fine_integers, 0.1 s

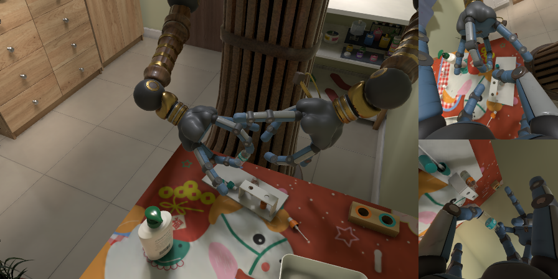R 475 164 166, -9 90 -42, -5 41 91, 52, tips 0 -34 179, 121 0 175, 0 37 179, -121 0 175. L 449 227 211, 28 -69 -67, -81 -54 21, 32, tips 0 26 179, 146 0 157, 0 -26 179, -146 0 157. Base. Camera 1004 375 762, -63 -36 -69, -50 87 0
47483,16448,16590,1383,-25950,-16652,5200,0,-3444,17852,12081,2,17544,1,3715,17850,-12079,2,17546,44928,22731,21076,22146,-10573,8134,3181,0,2589,17867,14627,0,15719,-1,-2552,17864,-14626,2,15720,0,0,0

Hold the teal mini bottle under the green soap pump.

47480,16493,16612,1370,-25966,-16627,3749,0,-2665,17500,12053,2,17559,1,2544,17391,-12052,2,17560,44911,22786,21050,22152,-10568,8147,3187,0,2596,17867,14580,0,15698,-1,-2532,17881,-14579,2,15700,-7,-2,0
